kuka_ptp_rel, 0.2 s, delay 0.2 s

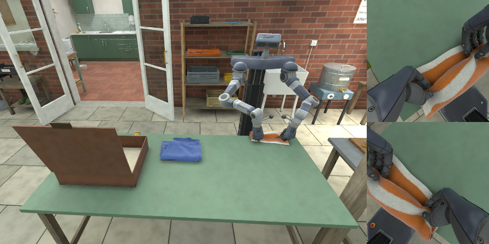R joints 26 66 -78 64 76 -85 34, 507 -94 827, -64 17 -75, 77 15 -62, 3, tips 17 40 124, 21 58 126, 4 57 125, -13 52 122, -28 54 109. L joints 22 63 -71 63 70 -88 33, 509 79 829, -65 -15 -75, -76 16 63, 1, tips 14 -38 124, 17 -55 125, 5 -53 124, -13 -49 121, -28 -51 110. Torso joints 549. Base. Camera 1811 -605 1744, -85 -5 -52, -5 100 -2

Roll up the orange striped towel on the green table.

R: PTP_REL {A1 2.92, A2 0.00, A3 -2.33, A4 6.03, A5 -2.64, A6 3.90, A7 2.74}
R: GRIP(0.5)
R: SET_thumb({thumb_x -2.2, thumb_y -12.8, thumb_z 7.4})
R: SET_index({index_x 0.8, index_y 7.5, index_z 3.6})
R: SET_middle({middle_x -0.6, middle_y 4.0, middle_z 2.4})
R: SET_ring({ring_x 0.9, ring_y 3.0, ring_z 0.0})
R: SET_little({little_x -0.1, little_y 2.6, little_z 0.0})
L: PTP_REL {A1 0.06, A2 0.12, A3 0.09, A4 0.13, A5 0.05, A6 -0.18, A7 0.05}
L: GRIP(0.0)
